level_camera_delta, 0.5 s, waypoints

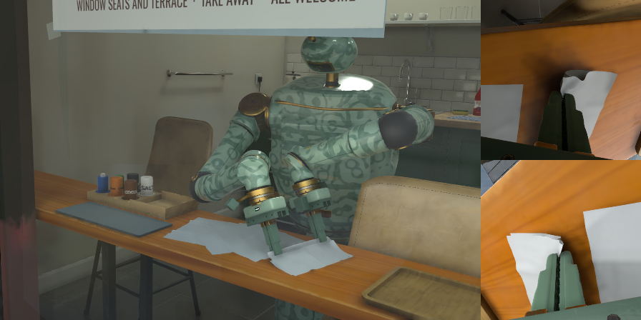R 102 446 1181, 29 90 -34, -58 44 69, 2. L 226 445 1280, 29 89 -35, 57 -45 -69, 2. Base. Camera 474, 1 19 98, 100 -4 0

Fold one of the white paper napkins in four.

R497505504496500497498 L496505504496500496501 B500500500
